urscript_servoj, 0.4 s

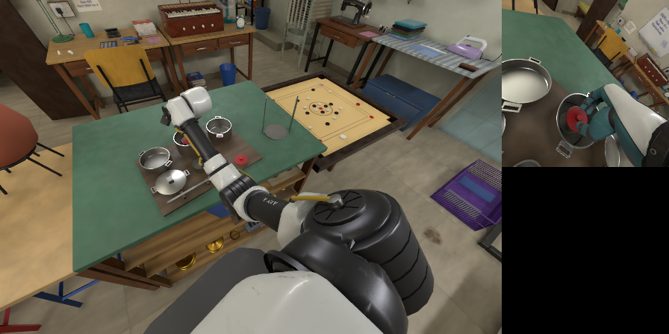R joints 41 5 83 6 -84 -3, 634 -262 82, 2 0 -100, 100 5 2, 23, tips 15 28 124, 21 66 125, 4 65 125, -10 43 56, -22 42 51. Torso joints 333. Base. Camera 70 -56 586, 43 -44 -79, -69 -73 3
servoj([0.7207, 0.0897, 1.4508, 0.1132, -1.4597, -0.0529])
rq_move(193)
set_thumb([0.015, 0.028, 0.124])
set_index([0.021, 0.066, 0.125])
set_middle([0.004, 0.065, 0.125])
set_ring([-0.010, 0.043, 0.056])
set_little([-0.022, 0.042, 0.051])
set_torso([0.333])
set_base([0.000, 0.000, 0.0000])

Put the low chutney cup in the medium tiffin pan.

servoj([0.7563, 0.0906, 1.4765, 0.1134, -1.5207, -0.0492])
rq_move(194)
set_thumb([0.015, 0.027, 0.124])
set_index([0.022, 0.066, 0.125])
set_little([-0.021, 0.041, 0.051])
set_base([0.000, 0.000, -0.0002])
